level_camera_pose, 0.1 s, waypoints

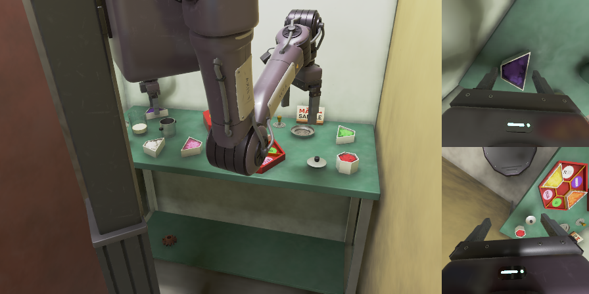R 174 394 846, 0 100 0, -39 0 92, 110. L -308 604 1392, 0 100 0, 35 0 -94, 76. Base. Camera 642, -3 50 86, 100 5 0
R543598462500600500461500592110 L423651598500600500535500406076 B500500500

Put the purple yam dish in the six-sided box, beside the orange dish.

R543598461500600500461500592110 L423653598500600500535500406076
